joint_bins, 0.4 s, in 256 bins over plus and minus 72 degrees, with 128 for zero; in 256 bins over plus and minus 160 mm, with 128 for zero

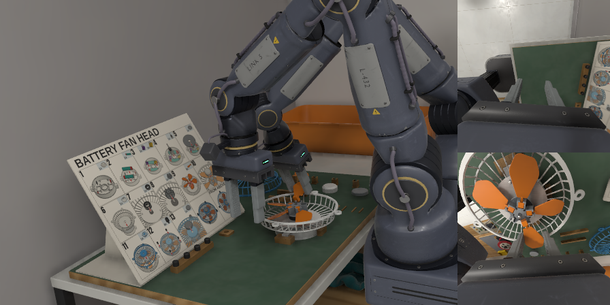R joints -51 52 -31 98 -11 61 136, 408 -76 110, -12 -37 -92, 98 -22 -4, 39. L joints 14 5 13 122 -26 56 -84, 342 260 184, 0 0 -100, 99 -15 0, 47. Torso joints 519. Base. Camera -223 1109 590, 55 -79 -27, -83 -54 -11

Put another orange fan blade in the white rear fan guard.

128 120 129 139 123 109 120 69 128 128 128 128 128 128 128 109 128 128 128 128
